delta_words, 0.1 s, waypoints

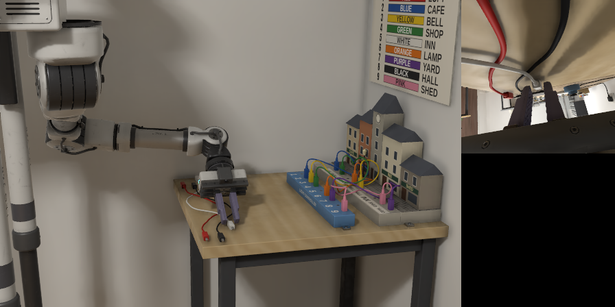R -1 496 1305, 18 60 -78, 97 0 22, 19. Base. Camera 517, 0 25 97, 100 0 0

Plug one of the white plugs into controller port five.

R down 5 tipaway 0 B500500500
